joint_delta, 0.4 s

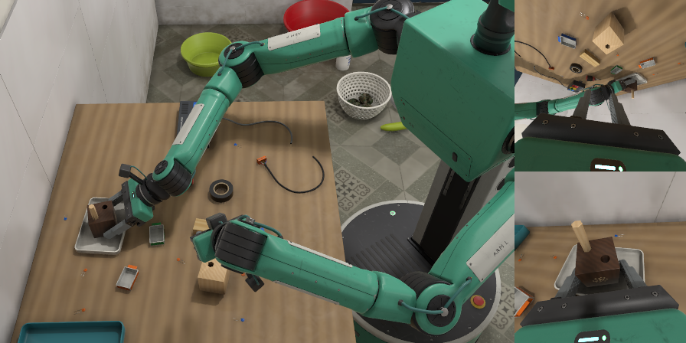R joints 65 36 -78 71 -164 54 76, 856 -329 25, 80 -25 -55, -30 -95 1, 74. L joints 69 10 -45 67 -94 87 133, 709 -44 216, -6 -69 -72, 100 -8 -1, 36. Torso joints 567. Base. Camera 967 547 1174, -34 -54 -77, -85 53 0

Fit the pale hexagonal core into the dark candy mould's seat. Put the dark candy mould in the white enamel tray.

R514548515627517588497500 B500500500
